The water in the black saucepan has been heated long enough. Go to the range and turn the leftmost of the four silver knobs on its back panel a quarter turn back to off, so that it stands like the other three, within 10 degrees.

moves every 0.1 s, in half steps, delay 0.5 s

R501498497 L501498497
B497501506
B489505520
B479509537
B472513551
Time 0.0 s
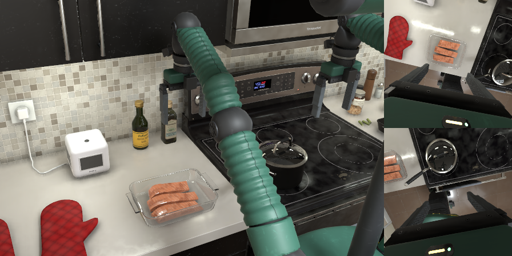C529 R608626505500600500589500545110e637576434 L500634502500600500590500545110e526604439

B468514558
L497498484 B468513557
B473511548
B482507533
B493503515
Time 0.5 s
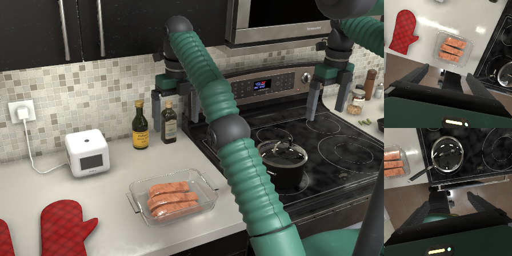C529 R598627498500600499584501554110e633576428 L490634484500600499585501553110e522605423

B501500511
B505501523
B506503539
B508504552
B510505561
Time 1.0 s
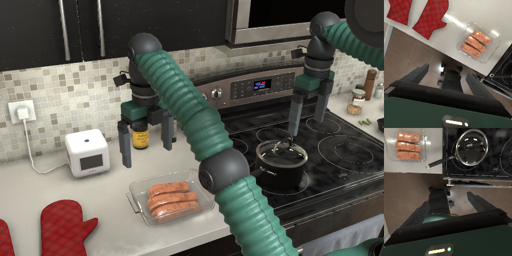C529 R582626479500600501575499566110e628576420 L478633449500600501576499566110e520604398

B511506566
B510505566
B509504560
R506496499 B507503550
B505502536
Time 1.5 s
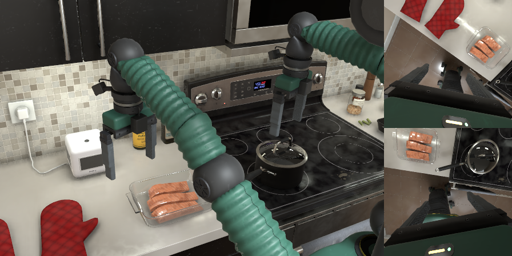C529 R563627479500600500564500577110e616576425 L465633433500600500564500577110e513604386

B503501520
L507496501
hold
hold
hold
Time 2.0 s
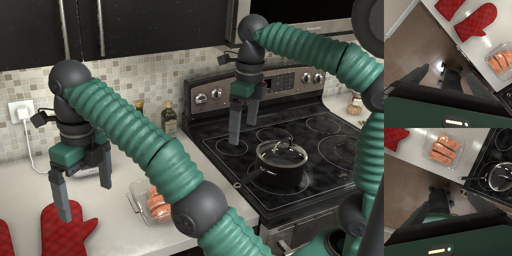C529 R536626469500600500547500588110e601576428 L449634404500600500547500588110e508604369

hold
hold
R503506516504498500500
R507516539509496500495
R508526562513494500500
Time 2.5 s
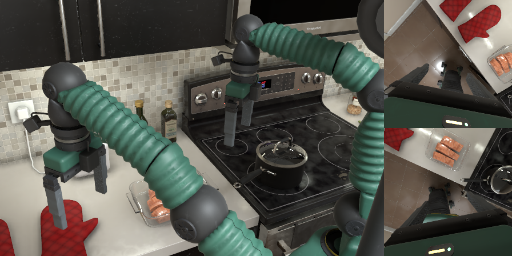C529 R535626469500600500546500589110e600576428 L449633403500600500546500589110e507605368

R510532579515492500491
R509540593520490500500
R508542600522490501487
R509542601524490500500
R510540603524490500485
